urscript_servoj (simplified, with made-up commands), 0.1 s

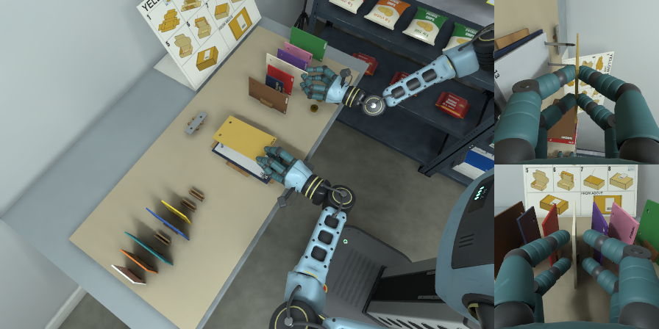R joints 47 64 -93 102 -53 -54 -139, 575 -312 921, 100 -2 -9, -2 -100 -1, 13, tips 19 -14 130, 19 15 131, -19 14 131, -19 -15 131. L joints 53 25 -97 104 -35 -79 -78, 537 12 957, 99 -10 -11, 11 0 99, 0, tips 19 7 130, 19 -6 130, -19 -7 130, -19 6 131. Torso joints 737. Base. Camera 386 323 1674, 23 -34 -91, -84 -54 -1
right: servoj([0.8236, 1.1241, -1.6192, 1.7814, -0.9258, -0.9470, -2.4332])
right: rq_move(225)
right: set_thumb([0.019, -0.014, 0.130])
right: set_index([0.019, 0.015, 0.131])
right: set_middle([-0.019, 0.014, 0.131])
right: set_ring([-0.019, -0.015, 0.131])
left: servoj([0.9184, 0.4362, -1.7009, 1.8204, -0.6146, -1.3783, -1.3670])
left: rq_move(255)
left: set_thumb([0.019, 0.007, 0.130])
left: set_index([0.019, -0.006, 0.130])
left: set_middle([-0.019, -0.007, 0.130])
left: set_ring([-0.019, 0.006, 0.131])
set_torso([0.737])
set_base([0.000, 0.000, 0.0000])

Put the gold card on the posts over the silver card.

right: servoj([0.8239, 1.1245, -1.6191, 1.7821, -0.9245, -0.9464, -2.4344])
right: rq_move(226)
right: set_middle([-0.019, 0.015, 0.131])
left: servoj([0.9102, 0.4348, -1.6989, 1.8069, -0.5889, -1.3579, -1.3662])
left: set_thumb([0.019, -0.016, 0.115])
left: set_index([0.019, 0.029, 0.102])
left: set_middle([-0.019, 0.029, 0.101])
left: set_ring([-0.019, -0.030, 0.102])
set_base([0.000, 0.000, -0.0002])
